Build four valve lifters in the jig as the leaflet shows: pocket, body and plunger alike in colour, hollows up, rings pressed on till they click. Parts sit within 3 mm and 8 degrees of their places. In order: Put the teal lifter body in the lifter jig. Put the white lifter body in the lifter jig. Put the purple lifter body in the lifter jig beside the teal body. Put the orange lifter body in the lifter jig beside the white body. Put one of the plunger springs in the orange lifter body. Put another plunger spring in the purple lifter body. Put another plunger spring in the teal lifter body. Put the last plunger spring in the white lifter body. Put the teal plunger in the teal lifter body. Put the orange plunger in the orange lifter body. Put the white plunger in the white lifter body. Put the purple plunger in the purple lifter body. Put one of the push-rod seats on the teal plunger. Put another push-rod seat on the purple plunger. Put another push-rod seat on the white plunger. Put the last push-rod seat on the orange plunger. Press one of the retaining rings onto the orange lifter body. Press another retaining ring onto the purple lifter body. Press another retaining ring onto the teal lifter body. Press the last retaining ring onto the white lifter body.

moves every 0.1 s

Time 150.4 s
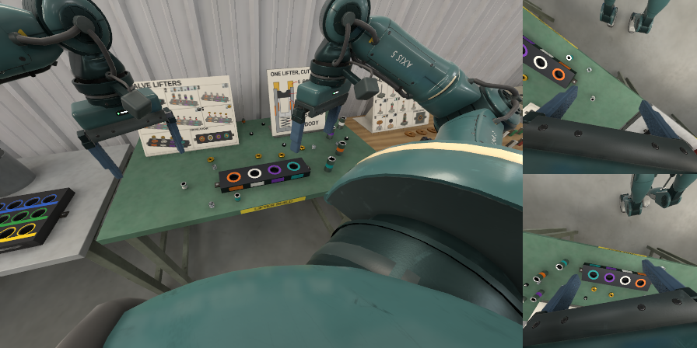C545 R530561338500600500423500436110e596540325 L444562318500600500423500436110e405517254 E461545

hold
E510498
E535492
E568485
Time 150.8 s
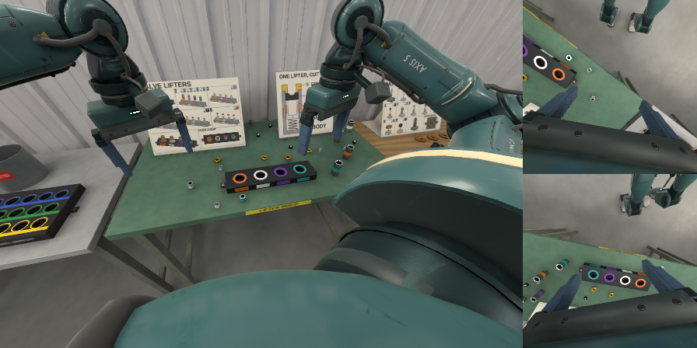C544 R538561335500600500418500442110e603540318 L450562321500600500418500442110e407518261 E465544

E595479
E605477
E593480
E564486
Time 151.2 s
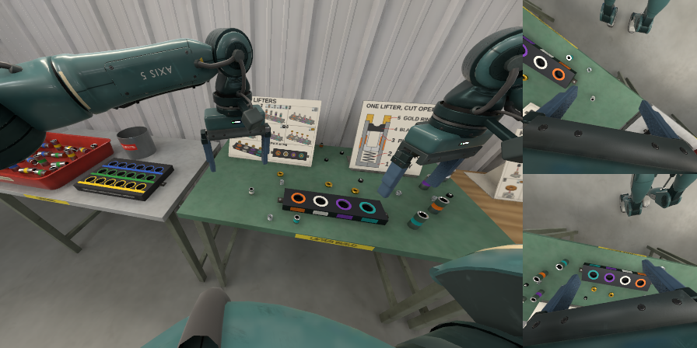C539 R577563311500600500402500480110e629542269 L491564333500600500402500480110e427519295 E489539

hold
hold
hold
hold
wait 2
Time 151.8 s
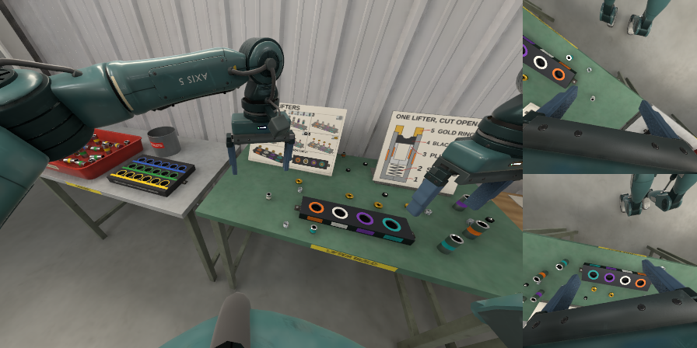C538 R584563304500600500401500487110e632542258 L499565333500600500401500488110e433520300 E493538

hold
B504499496
B514497489
B526494479
B537491470
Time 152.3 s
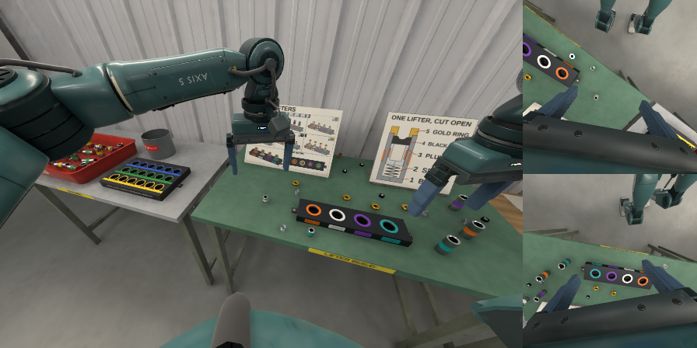C538 R584563304500600500401500487110e632542259 L500564333500600500401500488110e433520301 E493538

B546488462
B554486456
B560484451
B563483448
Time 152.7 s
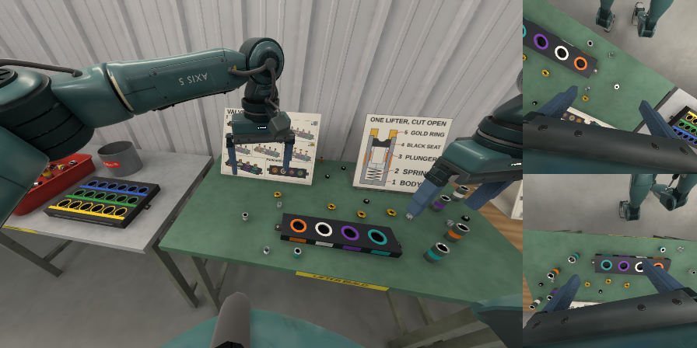C538 R584563304500600500401500487110e632542258 L500565333500600500401500488110e433520300 E493538

B565482447
B564483447
B561484449
B556485454
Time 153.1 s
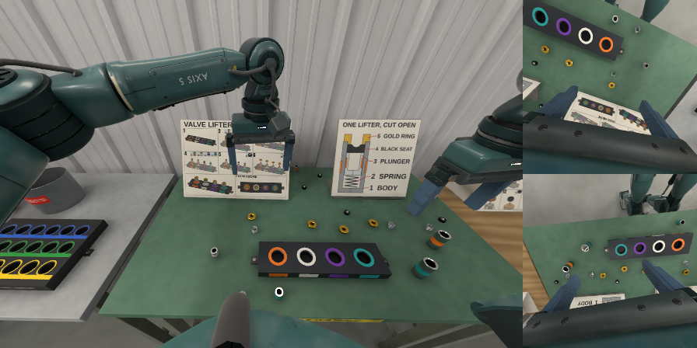C538 R584563304500600500401500487110e632542258 L500565333500600499401500488110e433520300 E493538

B549487460
B540490466
B530493474
B520495484
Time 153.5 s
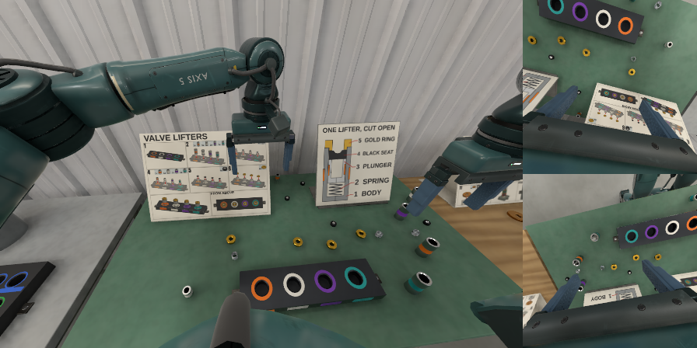C538 R584563304500600500401500487110e632542258 L499565333500600499401500488110e433520301 E493538

hold
hold
hold
hold
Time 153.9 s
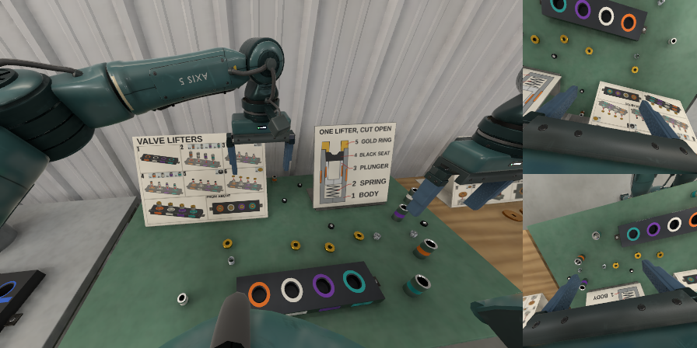C538 R584563304500600500401500487110e632542258 L500565333500600499401500488110e433520300 E493538

hold
hold
hold
R504513495498500500460
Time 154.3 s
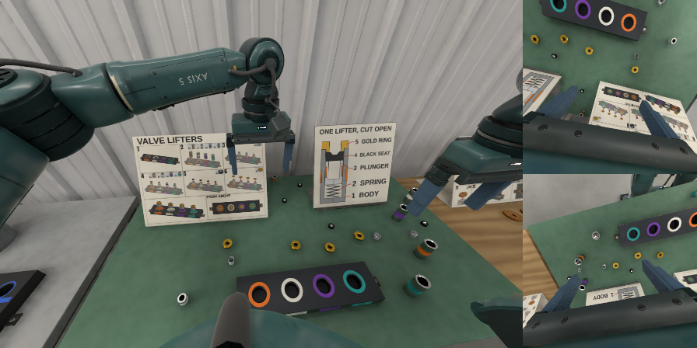C538 R584563304500600500401500487110e632542258 L500565333500600500401500488110e433520300 E493538

R508528491497500500460
R511538488496500499460
R512542486495500499460
R513546486494500500465
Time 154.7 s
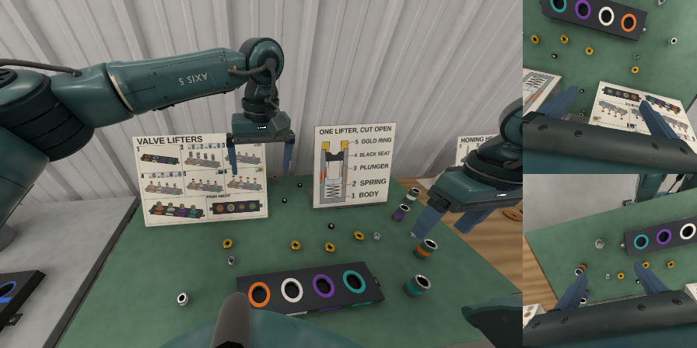C538 R588578300501600494401501488078e633532245 L499565333500600500401500488110e433520300 E493538

R513546486494500500500
R513545485495500499500
R513544486495500499500
R511537488496500500500
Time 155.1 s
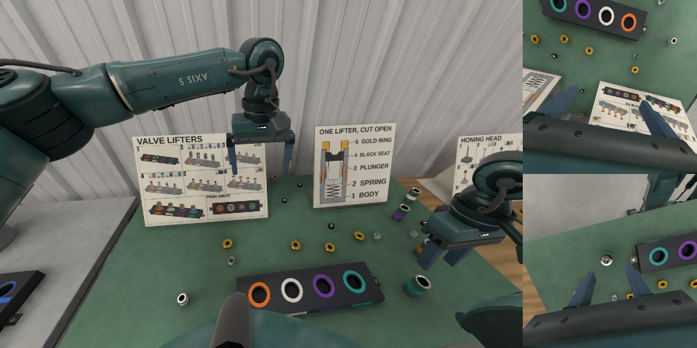C538 R593595294502599486401500488052e632527241 L499565333500600500401500488110e433520300 E493538

R508528491497500500500
R505515495
hold
R500500500
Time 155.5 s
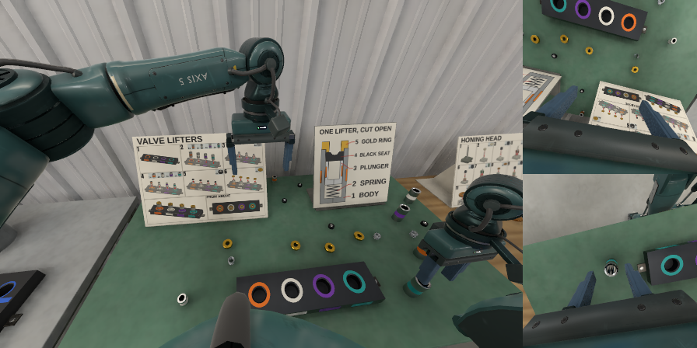C538 R596606291502598482401500487052e632526241 L499565333500600500401500488110e433520300 E493538

hold
R500502500
R500510501499500500500
R499520502499500500494
R499524502
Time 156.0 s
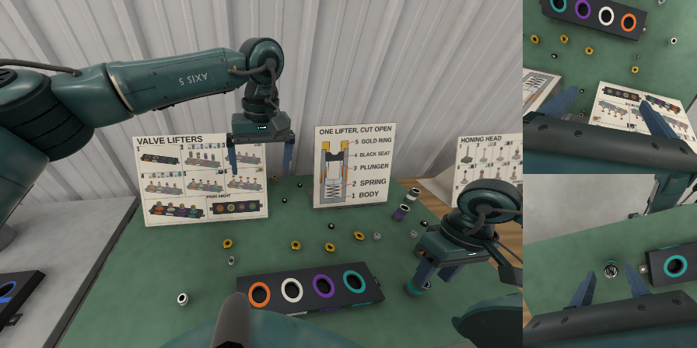C538 R596610292502598482401500487047e633529243 L500565333500600500401500488110e433520300 E493538

R500522501500500499493
R500516500
R500510500
R500505500
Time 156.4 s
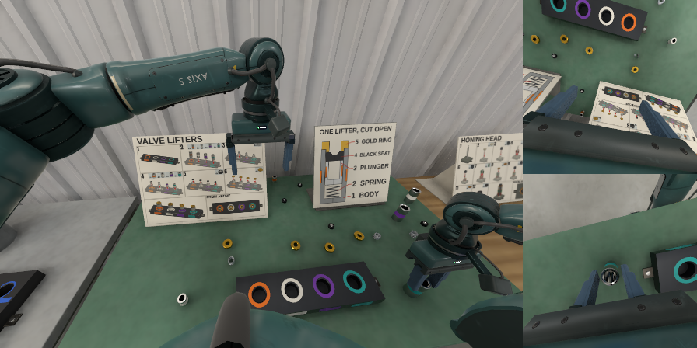C538 R596617292503598481401501487040e633532246 L499565333500600500401500488110e433520300 E493538

R500502500
hold
R500500500500501500460
hold
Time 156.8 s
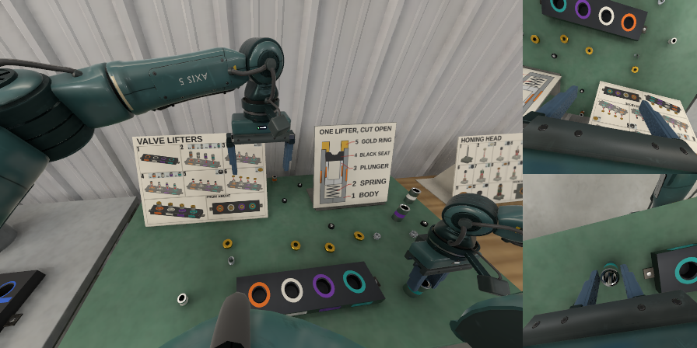C538 R596618292503598481401501488033e633532247 L499565333500600500401500488110e433520300 E493538

hold
hold
hold
hold
R497490501
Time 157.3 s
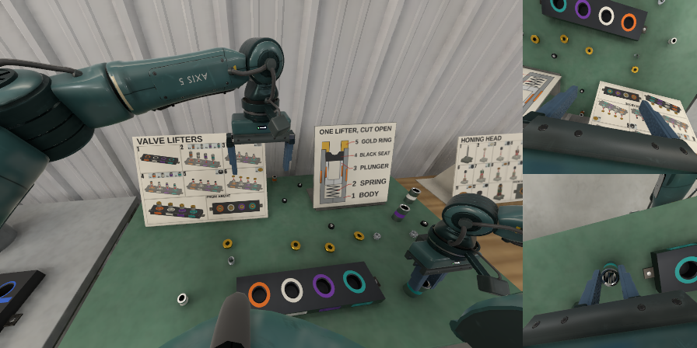C538 R596617292503598481401501488030e633532246 L499565333500600500401500488110e433520300 E493538

R492481502
R479480503
R466484505
R457485507
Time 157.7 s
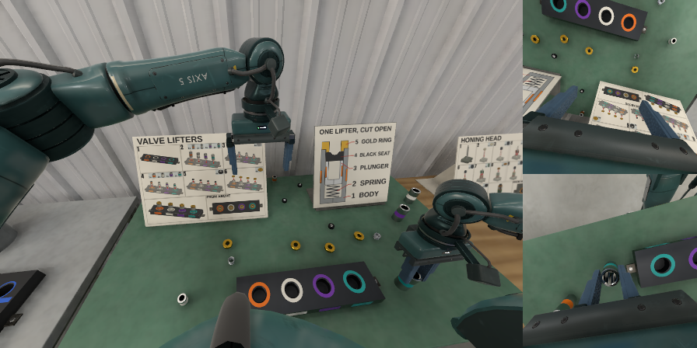C538 R585610294504598482401501488030e633536249 L499565333500600500401500488110e433520300 E493538

R454487507
R452492506500500501500
R452496506e483545544
R459497506e481536540
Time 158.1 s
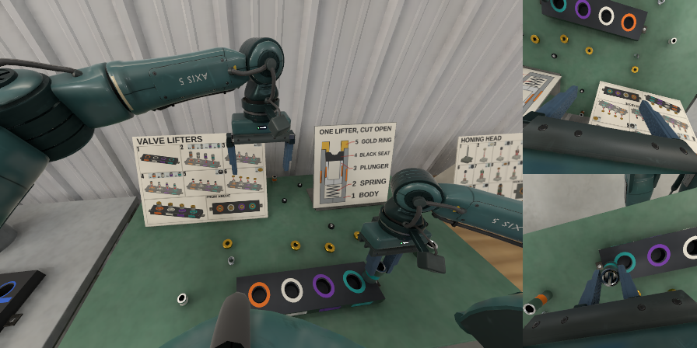C538 R565606296503598482401501488030e629554266 L499565333500600500401500488110e433520300 E493538

R469496505
R483497502
hold
hold
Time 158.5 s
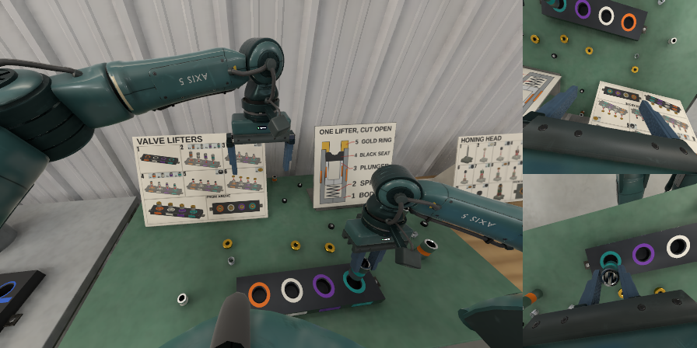C538 R559606297503598482401501488030e624561274 L500565333500600500401500488110e433520300 E493538

hold
R500503497
R500507494
R501509494500499500500
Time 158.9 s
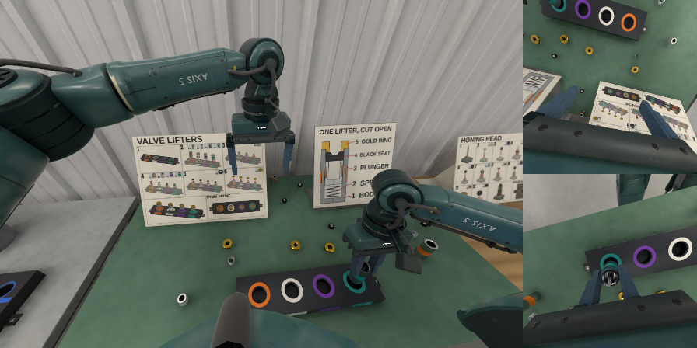C538 R559608296503598482401501488030e625561273 L500565333500600500401500488110e433520300 E493538

R501508496
R500508498
R500508499
R500508500
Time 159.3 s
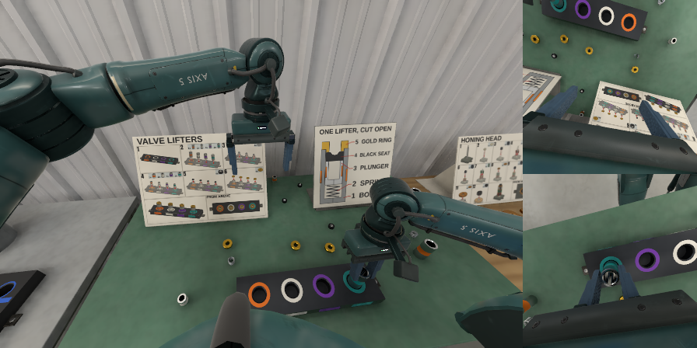C538 R559611295503598482401501487030e625562272 L499565333500600500401500488110e433520300 E493538

R500508500
R500509500
R500507500
R500505500
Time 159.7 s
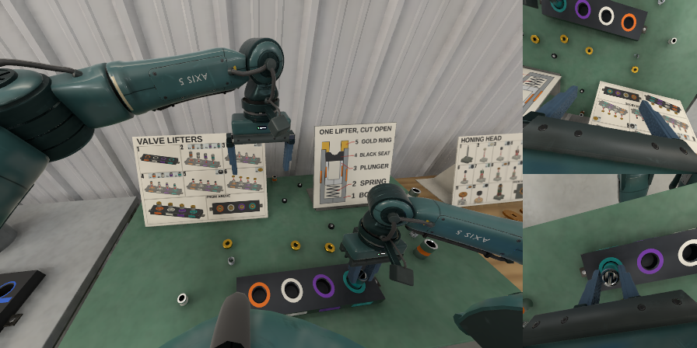C538 R559615295503598482401501487030e625563272 L499565333500600500401500488110e433520300 E493538

R500503500
hold
hold
hold
R500500500500500500514
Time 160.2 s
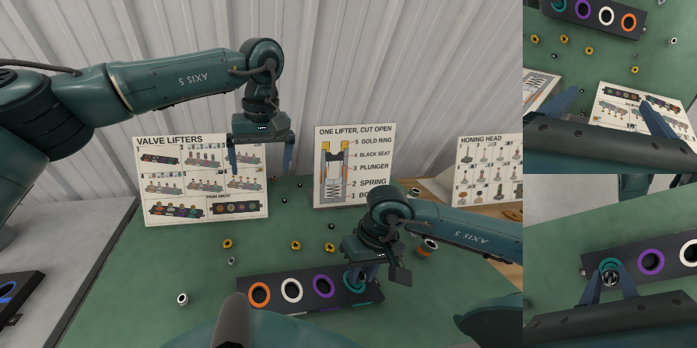C538 R559616295503598482401501487030e625563272 L499565333500600500401500488110e433520300 E493538

R500500500500500500511
hold
hold
R500493500
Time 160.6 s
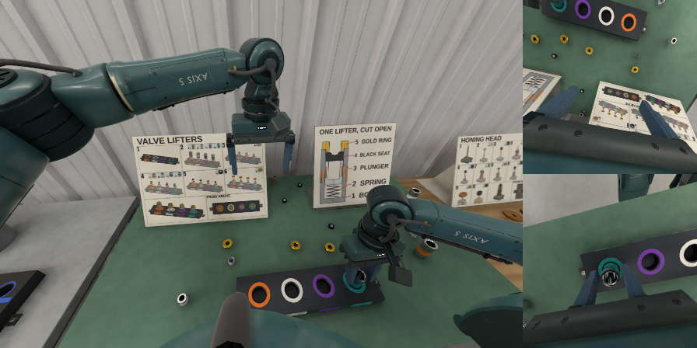C538 R559616295503598482401501487041e625563272 L499565333500600500401500488110e433520300 E493538

R501481500
R507478506501502500500
R518485516502506500500
R529494526504509500512
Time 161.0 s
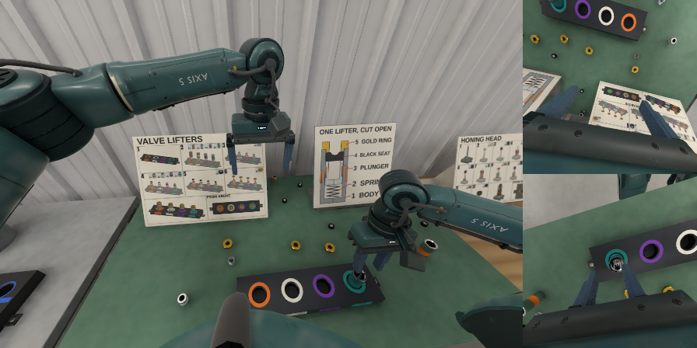C538 R564608300502599484400501493041e627559270 L500565333500600500401500488110e433520300 E493538

R538498534505511500500
R542500538506512500500
R543500539507512500500
R543500539507512499500
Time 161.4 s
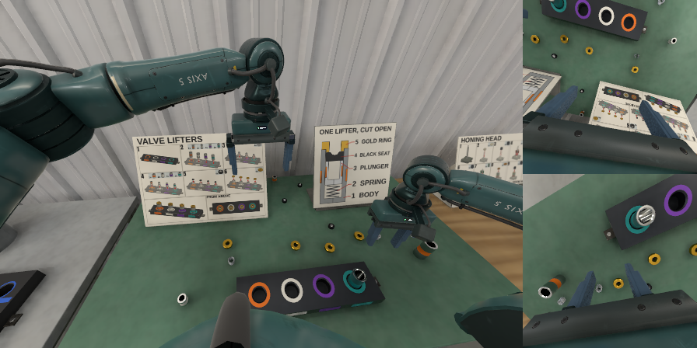C538 R582608315500600492401500510053e631551263 L500565333500600500401500488110e433520300 E493538

R543499539507513499500
R543499539507513498500
R543498539507513498500
R543499539507512498500
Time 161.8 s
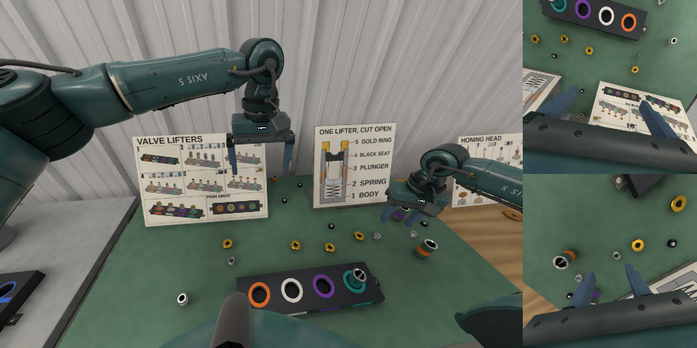C538 R600607332500600502404500529053e631550262 L499565333500600500401500488110e433520300 E493538

R544499539506513498500
R543499539506513497500
R544499539506513496500
R544500539506513496500
